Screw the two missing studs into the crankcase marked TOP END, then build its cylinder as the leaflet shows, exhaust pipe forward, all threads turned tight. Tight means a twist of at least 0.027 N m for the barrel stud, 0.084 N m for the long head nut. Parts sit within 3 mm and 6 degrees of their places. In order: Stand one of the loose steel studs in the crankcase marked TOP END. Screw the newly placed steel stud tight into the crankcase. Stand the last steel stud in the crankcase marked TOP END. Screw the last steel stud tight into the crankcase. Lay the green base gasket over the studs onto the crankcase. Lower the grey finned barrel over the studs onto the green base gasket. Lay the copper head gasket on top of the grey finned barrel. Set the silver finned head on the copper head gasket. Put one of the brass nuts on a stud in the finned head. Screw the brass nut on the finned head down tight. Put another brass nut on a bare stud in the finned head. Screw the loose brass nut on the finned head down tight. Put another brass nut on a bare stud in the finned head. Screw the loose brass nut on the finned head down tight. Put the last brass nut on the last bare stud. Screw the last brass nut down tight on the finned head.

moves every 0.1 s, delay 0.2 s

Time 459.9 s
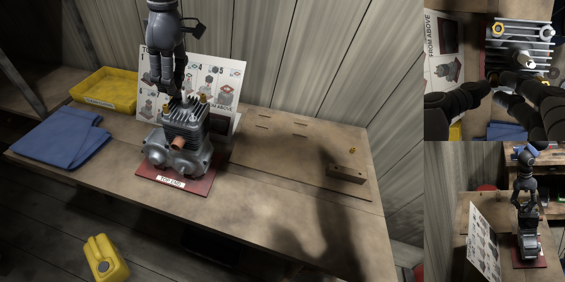C548 R475574365500600499461499408005t500484677i515515678m485509678e569448315

R502499500500553500500t500514494i500486495m500492497e510516515
R501499499499552499500
R501499498499553499500t500513494i500485494m500496498e508517513
R501500498499552500500
R501499497500553500500e509517512
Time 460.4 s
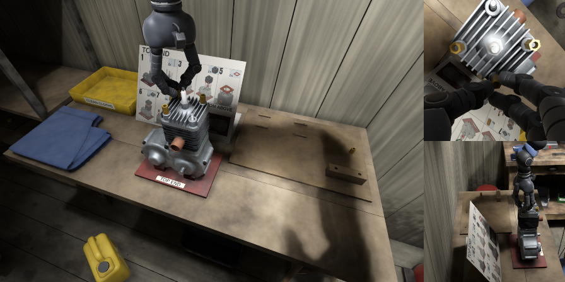C548 R477575366500600499403500474000t500488676i515514678m485502675e575456322

R501500497500552499500
R500499497499548499500t500509496i500489496m500498499e505514511
R500499497499536500500t500503499i500497499m500499500
R499500498500520500500t500499500i500501500m500501500
R498500499500494500500t500498500i500502500m500503500
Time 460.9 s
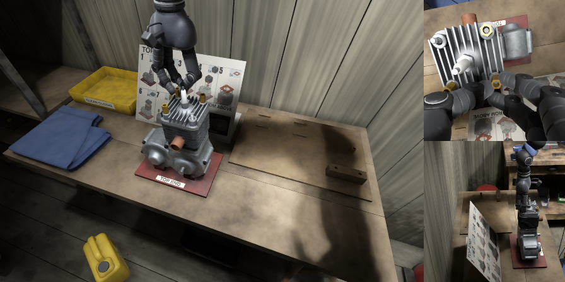C548 R478574366500600499420500560000t500488676i515514678m485502674e580464327

R496499500500470500500t500497500i500503500m500504500e493492495
R495499501501456500500t500496500i500504500m500506501e490486491
R495499501501451500500t500493500i500505500m500512502e490486490
R496499500501449500500t500493500i500502500m500512503e491487491
R496498500501448500500m500510503e491487490
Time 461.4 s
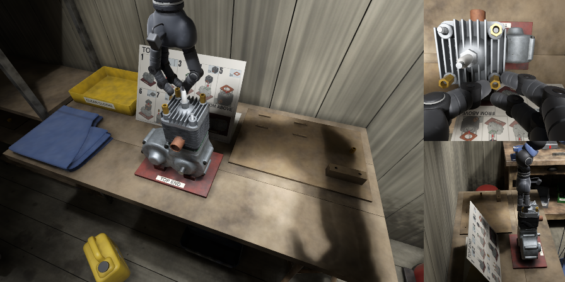C548 R477575366500600500404500529006t500483677i515519678m485506675e579462326

R496498499501448500500t500504500i500494500m500499502e490486489
R495499498500447500500t500505500m500497501e489486488
R496499497500447500500i500494499m500495500e489485488
R496499497501447500500t500505500i500494500m500495500e490485488
R497499497501450501500t500505500i500494500m500495500e491486488
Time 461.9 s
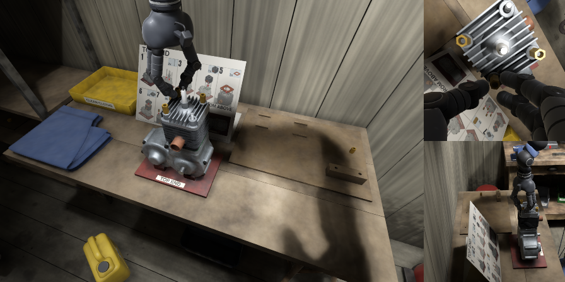C548 R476574366500600499420500439010t500482676i515516679m485514678e573454320

R497499497500462500500t500499500i500499500m500495500
R498499498500480500500t500503498i500496498m500498499
R499499500500507500500t500509496i500492496m500495497
R500499501500530500500t500514494i500489495m500493496
R501499502500545500500t500510496i500491496m500495497e510515514
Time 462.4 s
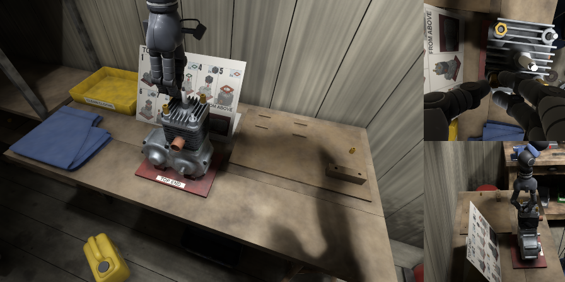C548 R475575365500600499471499404004t500484676i515514679m485508678e569448315

R502499501500551500500t500511495i500489495m500496498
R502499500500552500500t500511495i500487495m500497499e511517514
R502499500499552499500t500512495m500497499
R502499499499553499500i500486495m500497499e508516513
R502499498499553499500t500512495
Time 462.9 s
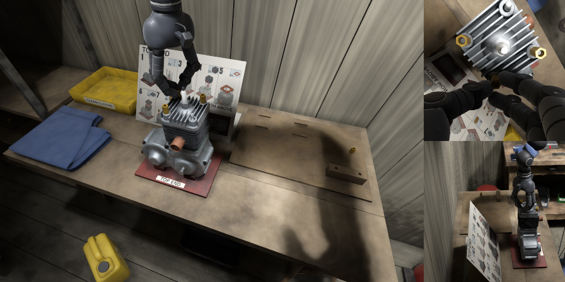C548 R476575366500600500410500456000t500487675i515514678m485502674e574455321

R501499498500552499500i500485494e509516512
R501499498500552500500m500497499
R501499497500548500500t500508496i500489496m500498499e507514510
R500499497499537499500t500503499i500497499m500499500
R499499498499525499500t500499500i500501500m500501500
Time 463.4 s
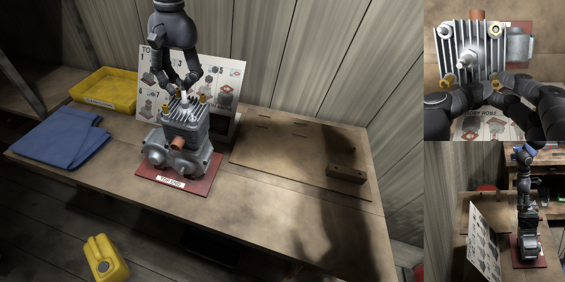C548 R478574366500600500411500547000t500487676i515514678m485501674e580463327

R499499499500512500500t500498500i500502500m500503500
R499499499t500497500i500503500m500504500
Rt500496500i500505500m500507501
Rt500493500i500505499m500513502
Rt500495501i500503500m500513503
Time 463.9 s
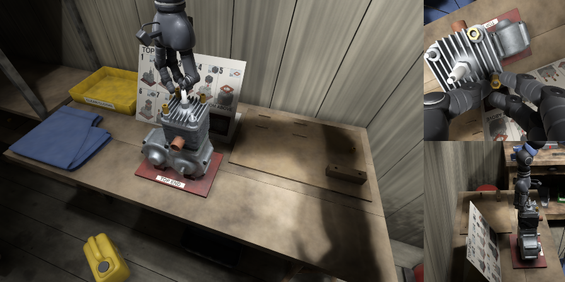C548 R478574365500600500430500571003t500484676i515517679m485504674e581466329

R498499499500496500500i500501500m500511503
R498499500500482500500
R497499500500466500500e493490494
R496499501501456500500
R496499501501452500500m500501500
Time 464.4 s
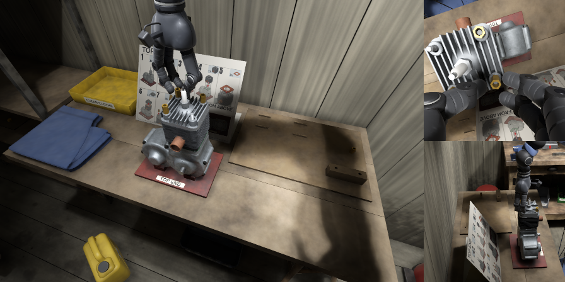C548 R478574366500600499419500558018t500479677i515520679m485518678e581465329

R496499500501449500500e490487490
R496499500500448500500e489484488
R495498499501447500500t500506500i500494500m500495500e489484488
R495498498501447500500m500495500e490486489
R496499497501448500500t500506500i500494500e490486488
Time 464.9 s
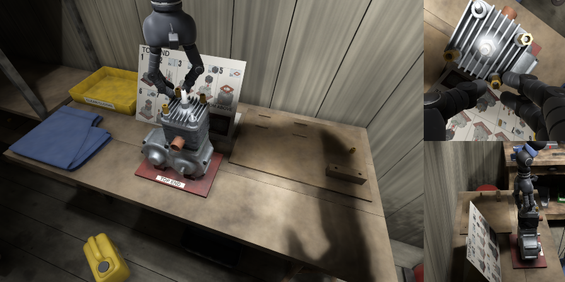C548 R477575366500600499404500473018t500479677i515520679m485519678e576458323

R496499497500448500500t500506500i500494500m500495500e490486487
R497499497500450500500t500501499i500498499m500495500e490487487
R497499497500462500500m500495500
R498499498501480501500t500500499m500495500
R499499499500506501500t500505498i500496498m500499499
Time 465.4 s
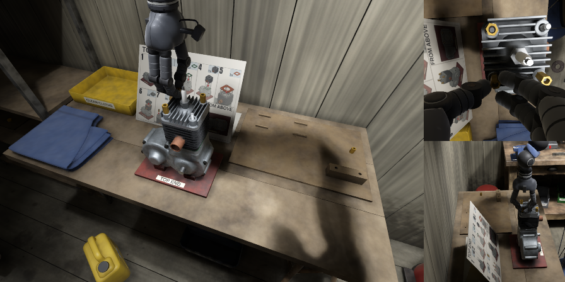C548 R475574365501600499463500407006t500484677i515515679m485512678e570449316

R500499501500530500500t500510496i500492497m500495497e506509510
R501499502500545499500t500513496i500490497m500494497
R501499501500550499500t500513495i500488496m500493497e509515515
R502499500499553500500t500513494i500486495m500494497
R502499499499553500500t500513494e511517514
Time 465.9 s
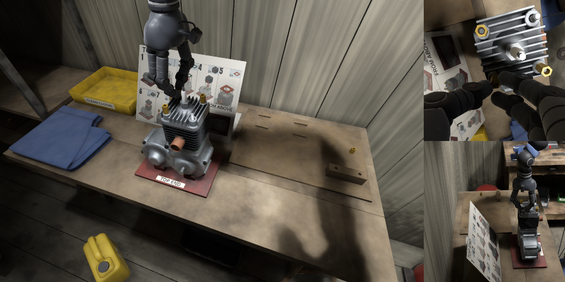C548 R476575366500600500433500426000t500487676i515514678m485505676e572451318

R502500499499553500500t500514494i500485495m500497499
R501499498500553499500t500513494i500485494e508516512
R501499498500552499500
R501500497499551499500e507515512
R501499497499548500500t500509496i500489496
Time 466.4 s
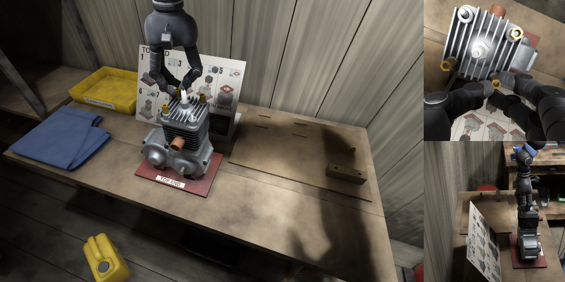C548 R477574366500600500401500512000t500488676i515514679m485502674e578460324

R500499497500537500500t500503499i500497499m500499500
R499499498500521499500t500499500i500501500m500501500
R498499499500494499500t500498500i500502500m500503500e496498499
R496500500500470500500t500497500i500503500m500504500
R496499501500456500500t500496500i500504500m500507501e493488492
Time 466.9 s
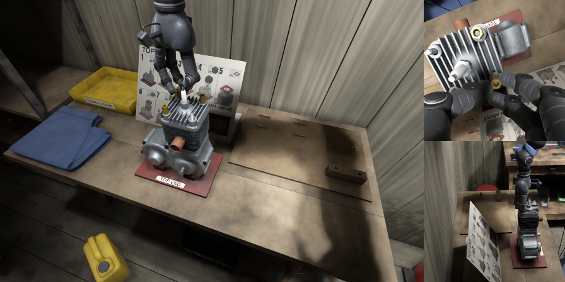C548 R478575365500600500426500567000t500486676i515516679m485502675e581466329

R496499501500451500500t500493500i500504499m500512502e491486490
R495498500501449500500t500494500m500512502e490485489
R495499500501448500500t500497500i500501499m500510502e491487490
R496498499501447501500t500504500i500495500m500499502e491486489
R496499498500448500500t500504500i500495500m500498501e491486488
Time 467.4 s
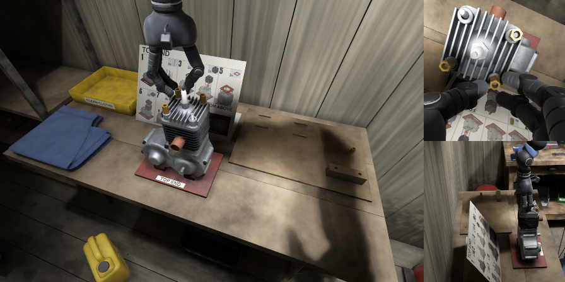C548 R477575366500600500400500492015t500479676i515520678m485514676e577459325

R496499497501448500500t500504500m500497501e489486488
R495499497501447500500t500504500i500495500m500496500e489486488
R496499497500450500500t500504500i500495500m500496500e490486488
R497499497500462500500t500499500i500500499m500495500e493490491
R499499498500480501500t500499500i500501499m500495500
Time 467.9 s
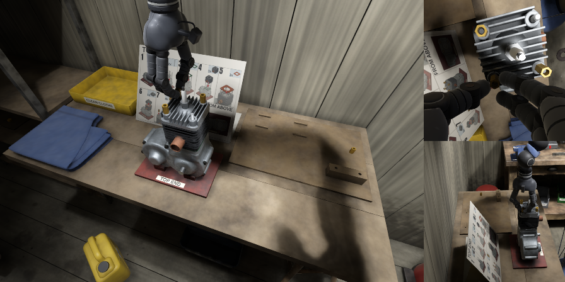C548 R475575365500600500449500414008t500483677i515515678m485513678e571451318

R500499500500507500500t500504499i500496499m500499500
R501499501500530500500t500510497i500491498m500496498e506510509
R500500502500545500500t500516494i500487496m500492496
R501499501500550500500t500515493i500486494m500491495
R501499500499552499500t500515493i500486494e510517515
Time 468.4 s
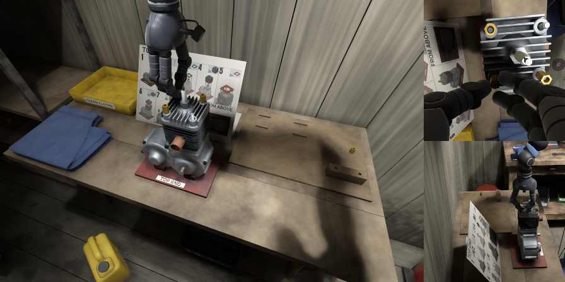C548 R476574366500600500447500415002t500485676i515514678m485507677e571450317

R501500500499552499500t500514494i500485494
R501499499500553499500m500498499e508515513
R502499498500553500500
R502499498500552500500e509516512
R501499498499552500500
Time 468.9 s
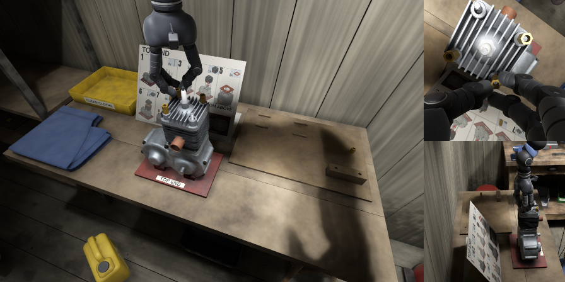C548 R477575366500600500400500493000t500487676i515514678m485501674e576458324

R500499497499548499500t500509496i500489496e505514510
R500500498499537499500t500503499i500497499m500499500
R499499498500524499500t500499500i500501500m500501500
R499499499500512500500t500497500i500502500m500503500
Rt500497500i500503500m500504500
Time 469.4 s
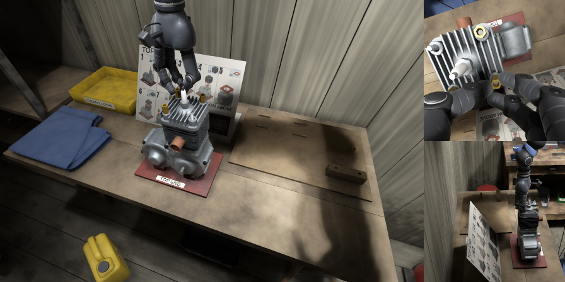C548 R478574365500600499425500566000t500487676i515515679m485501674e580465329

Rt500496500i500504500m500507501
Rt500494500i500505500m500512503
Rt500496500i500503499m500512503
R498499499500495500500i500501500m500510503
R498499500500480500500m500507502e496494496
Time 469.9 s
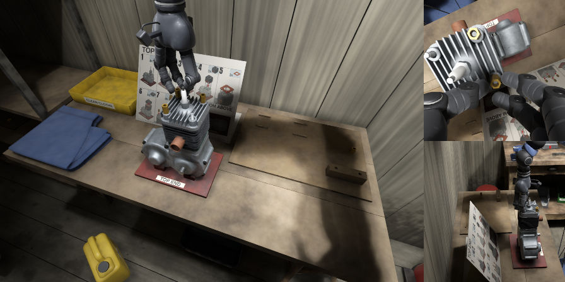C548 R478574365500600499430500571012t500480676i515520679m485510675e581466329

R497499500501465500500
R495499500501456500500
R495499500501451500500e491487491
R495499500501450500500e490485489
R496499500501448500500e490485489
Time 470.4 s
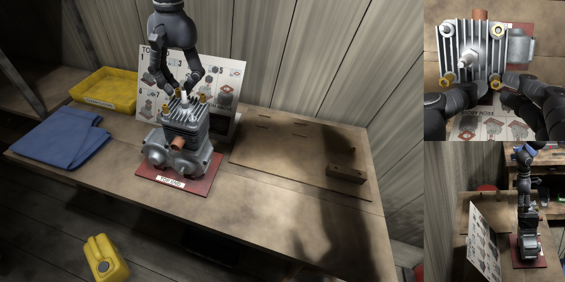C548 R477574366500600499404500527017t500479676i515520679m485519678e579463327

R496498499500447500500t500505500i500494499m500496500e491486490
R496498498500447500500e490486489
R496499497501448500500m500495500e490486488
R496499497501448501500t500505500i500495500m500495500e490486487
R496499497500451501500t500500501i500501500m500495500e490486488
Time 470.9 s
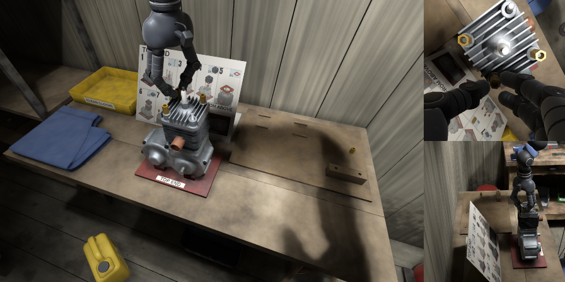C548 R476575366500600499422500438010t500483676i515515678m485516678e574454321

R497499497500464500500m500495500e493491491
R498499498501482500500t500500499m500495500
R499499500500509500500m500495500
R501499501500532500500t500508497i500495499m500497499
R501500502500545500500t500513495i500491497m500494497e510515515
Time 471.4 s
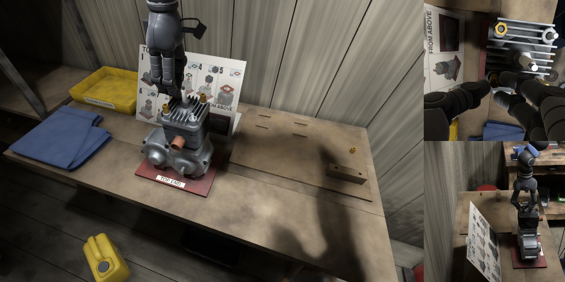C548 R475574365500600500470500404006t500483677i515516678m485509678e570448315

R502500501500550500500t500518493i500487495m500491495
R502499500499553499500t500518492i500485494m500490495e509516514
R502499499499553499500t500519491i500483493m500492496
R501499498499553499500t500519490i500481492m500492496e508516513
R501499498500552500500
